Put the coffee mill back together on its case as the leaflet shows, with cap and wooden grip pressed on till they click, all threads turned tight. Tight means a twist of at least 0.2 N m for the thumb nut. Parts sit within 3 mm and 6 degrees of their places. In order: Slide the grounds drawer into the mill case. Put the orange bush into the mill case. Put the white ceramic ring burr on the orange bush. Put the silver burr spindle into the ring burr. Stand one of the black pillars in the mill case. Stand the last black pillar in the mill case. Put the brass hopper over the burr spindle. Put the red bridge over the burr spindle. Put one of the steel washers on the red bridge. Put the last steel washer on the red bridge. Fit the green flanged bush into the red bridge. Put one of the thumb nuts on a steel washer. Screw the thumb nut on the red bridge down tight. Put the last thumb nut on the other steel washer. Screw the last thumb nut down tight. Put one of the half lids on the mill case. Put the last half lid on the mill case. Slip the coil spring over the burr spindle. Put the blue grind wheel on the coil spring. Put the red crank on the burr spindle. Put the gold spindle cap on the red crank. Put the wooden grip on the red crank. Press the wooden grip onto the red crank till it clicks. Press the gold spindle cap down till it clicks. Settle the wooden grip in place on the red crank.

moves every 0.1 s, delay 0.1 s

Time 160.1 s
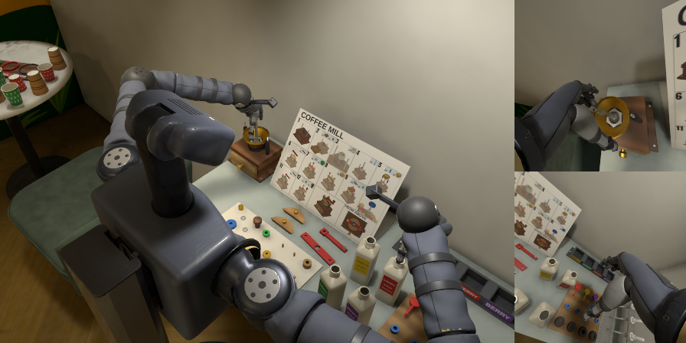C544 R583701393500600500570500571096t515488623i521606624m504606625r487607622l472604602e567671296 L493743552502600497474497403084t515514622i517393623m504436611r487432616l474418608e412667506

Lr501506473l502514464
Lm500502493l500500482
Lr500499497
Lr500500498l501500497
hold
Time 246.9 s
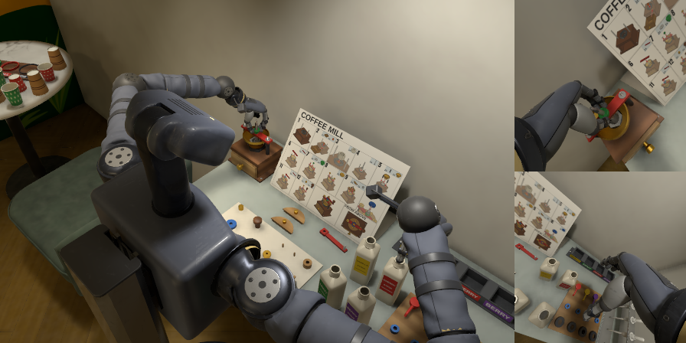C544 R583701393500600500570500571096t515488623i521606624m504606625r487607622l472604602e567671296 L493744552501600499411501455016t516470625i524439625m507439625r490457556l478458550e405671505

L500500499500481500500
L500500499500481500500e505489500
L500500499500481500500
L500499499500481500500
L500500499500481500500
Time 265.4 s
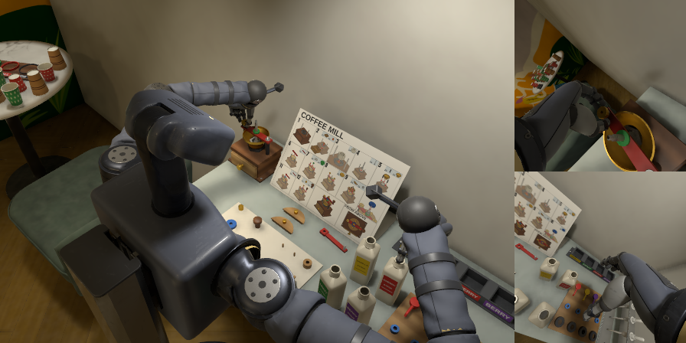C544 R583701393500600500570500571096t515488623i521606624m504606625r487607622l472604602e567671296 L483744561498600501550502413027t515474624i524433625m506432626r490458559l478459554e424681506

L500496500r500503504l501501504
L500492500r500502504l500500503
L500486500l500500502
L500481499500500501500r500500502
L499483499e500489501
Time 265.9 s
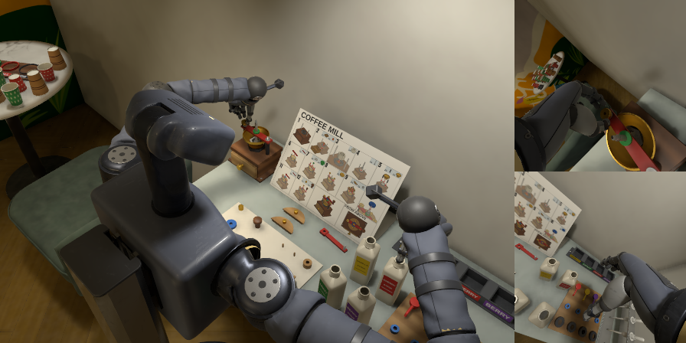C544 R583701393500600500570500571096t515488623i521606624m504606625r487607622l472604602e567671296 L483739562498600501550502413027t515474624i524432626m507431626r490461565l478460558e423680506

L500487500r500499501l501501501
L499493501r500499501
hold
hold
L500500500
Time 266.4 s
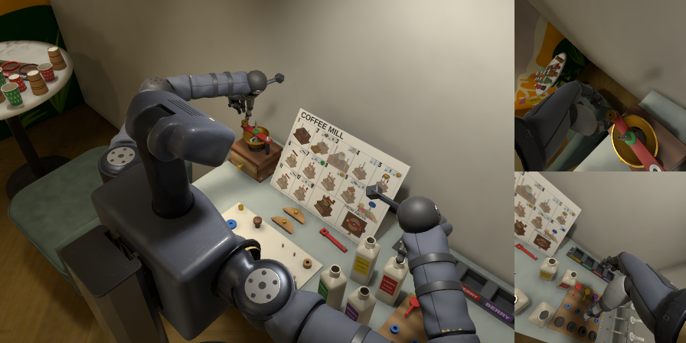C544 R583701393500600500570500571096t515488623i521606624m504606625r487607622l472604602e567671296 L483735562497600501550502413027t515474624i524432626m507431626r490460566l479461560e423676506

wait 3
L497494500500499500500t500502500i500499500m500499500
L492488500500497500500
L481485500500492499500t500501500
L469486499500488499500
L458489500500484500500
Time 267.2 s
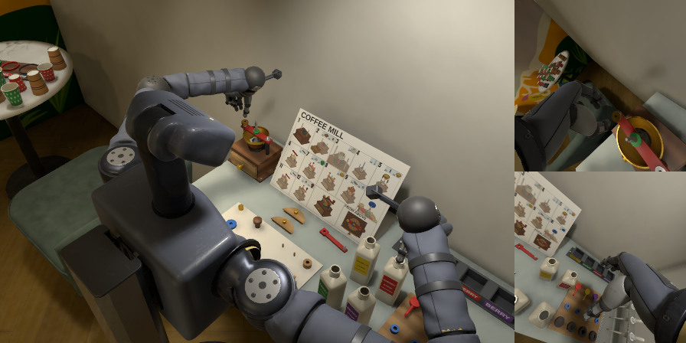C544 R584701393500600500570500571096t515488623i521606624m504606625r487607622l472604602e567671296 L479731561497600501554502416030t515476624i524431626m507431626r490460566l479461560e420675506

L451492500500481500500
L448495500500479499500
L448496500499479499500
L448498500499479500500e472498495
L448498500500480500500e473498494
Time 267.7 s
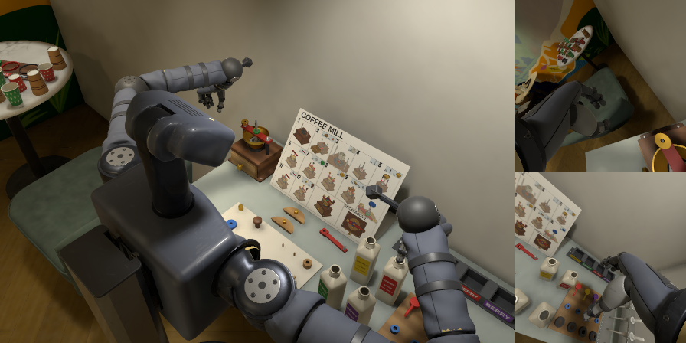C544 R583701393500600500570500571096t515488623i521606624m504606625r487607622l472604602e567671296 L454726561499600500580501440030t515476624i524431626m507430626r490460566l479461560e405674505

L448498499500480500500e473499493
L449497499500480500500e475500492
L453495500500481500500e478499491
L457494500500482500500e481498492
L464494500500485500500
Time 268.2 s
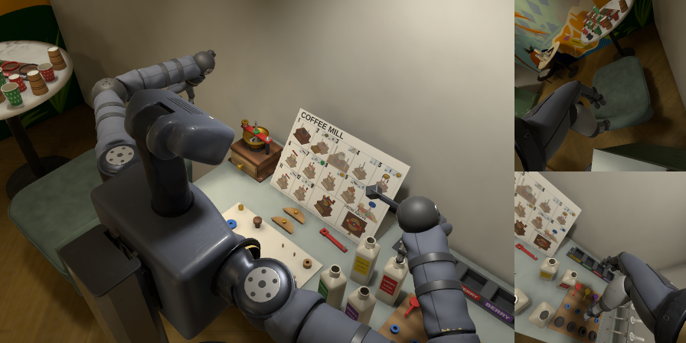C544 R583701393500600500570500571096t515488623i521606624m504606625r487607622l472604602e567670296 L427725561500600500596500473030t515476624i524431626m507430626r490460566l479461560e390674501

L472494500500489500500
L480495500500492500500
L486496500500494500500
L493498500
hold
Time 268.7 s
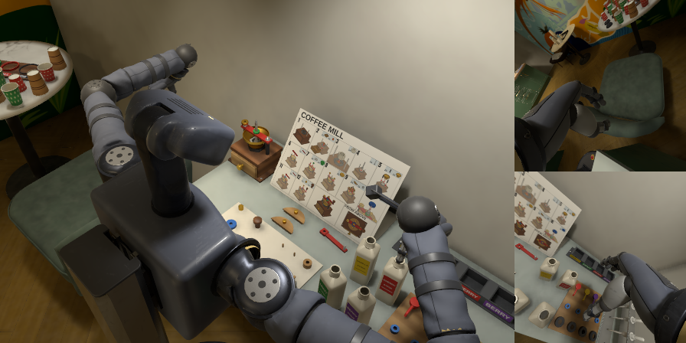C544 R583701393500600500570500571096t515488623i521606624m504606625r487607622l472604602e567670296 L412722560500600500600500492030t515476624i524431626m507430626r490460566l479461560e384673499

hold
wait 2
B500500496
B500500484
B500500466
R501500498 L503499499 B500500450
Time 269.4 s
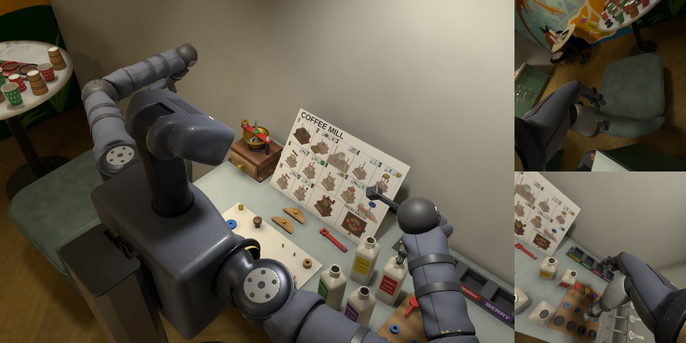C544 R584701391500600500571500570096t515488623i521606624m504606625r487607622l472604602e565670294 L415722561500600500600500491030t515476624i524431626m507430626r490460566l479461560e386673500

B500500439
R501501497 B500500433
L501499500 B500500432
B500500436
B500500444
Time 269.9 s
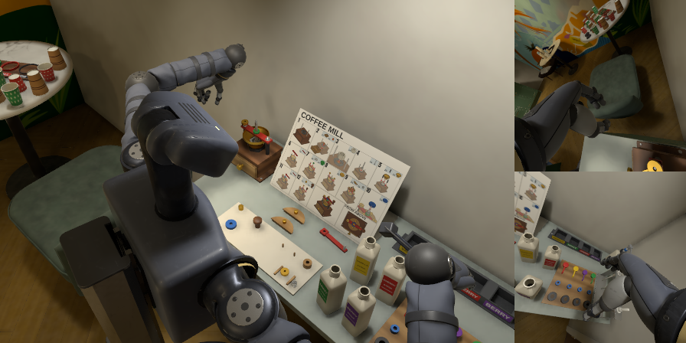C544 R585701360500600500585500553096t515488623i521606624m504606625r487607622l472604602e545671270 L458722563500600500595500470030t515476624i524431626m507430626r490460566l479461560e417673510

L499500500 B500500457
R500500501 L498500500 B500500473
B500500489
R499499503 L497501502
hold
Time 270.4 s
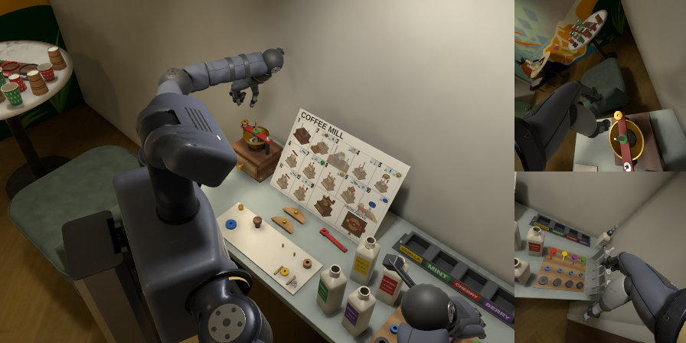C544 R582701341500600500591500541096t515488623i521606624m504606625r487607622l472604602e530671257 L485721560500600500590500457030t515476624i524431626m507430626r490460566l479461560e436673513

hold
R501500499
hold
hold
hold
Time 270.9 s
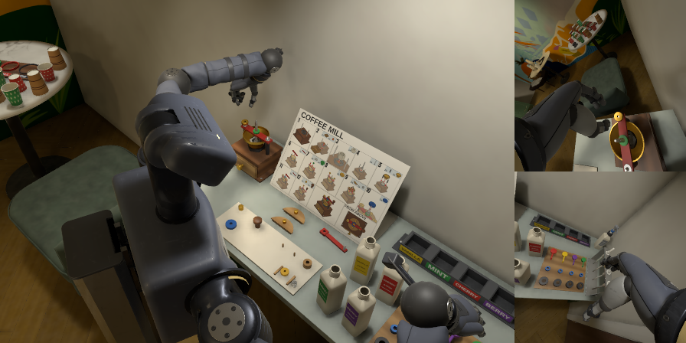C544 R582701342500600500591500541096t515488623i521606624m504606625r487607622l472604602e531670258 L484722560500600500590500457030t515476624i524431626m507430626r490460566l479461560e435673513

L500501501
L499506501
L499512501
L498517502
L498519503500499500500
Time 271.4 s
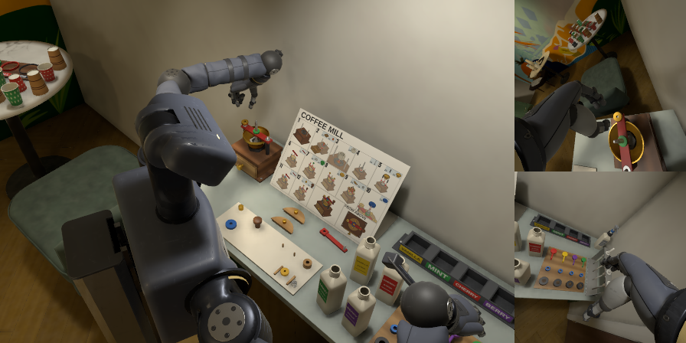C544 R582701342500600500591500541096t515488623i521606624m504606625r487607622l472604602e531670258 L483724561500600500590500457030t515476624i524431626m507430626r490460566l479461560e435674513

L499517502
L500512501
L500506500
hold
hold
